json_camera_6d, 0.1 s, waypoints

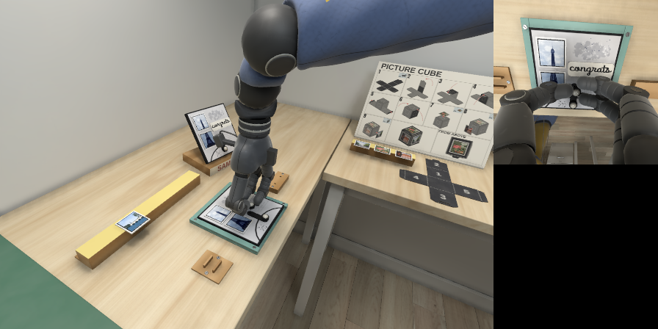R 3 89 580, -6 85 53, 48 -44 76, 6, tips 0 -15 159, 15 10 158, -15 16 161. Base. Camera 415, 7 -85 -52
{"arm": {"position": [0.003, 0.089, 0.580], "rotation": [-0.876, -0.296, 0.380, 0.478, -0.441, 0.759], "gripper": 0.006, "thumb": [0.000, -0.015, 0.159], "index": [0.015, 0.010, 0.158], "middle": [-0.015, 0.016, 0.161]}, "base": [0.000, 0.000, 0.000]}

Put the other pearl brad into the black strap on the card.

{"arm": {"position": [0.004, 0.091, 0.580], "rotation": [-0.876, -0.297, 0.379, 0.478, -0.440, 0.760], "gripper": 0.000, "thumb": [0.000, -0.013, 0.158], "index": [0.015, 0.012, 0.159], "middle": [-0.015, 0.011, 0.159]}, "base": [0.000, 0.000, 0.001]}
